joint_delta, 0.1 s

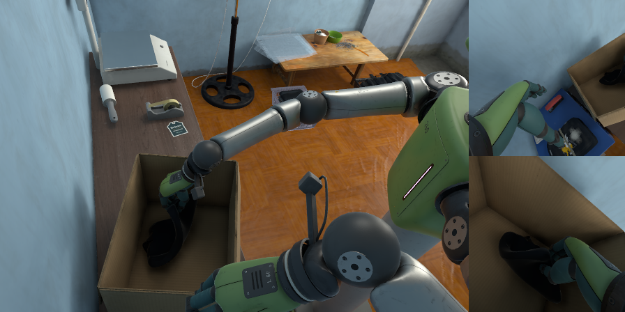R joints 76 -11 -84 39 59 -60 42, 674 147 124, -15 4 -99, 96 26 -13, 0, tips 19 43 122, 22 59 124, 6 52 127, -12 49 121, -28 51 109. L joints 3 104 22 112 87 -81 46, 453 451 442, 0 0 -100, -94 -34 0, 96, tips 15 12 123, 21 -106 124, 4 -106 125, -13 -107 122, -28 -104 102. Camera 462 607 925, 10 -66 -74, -96 -25 9

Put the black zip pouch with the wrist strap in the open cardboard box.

R487511488521537459511500t500524487i498488495m499488493r500500500l500501500
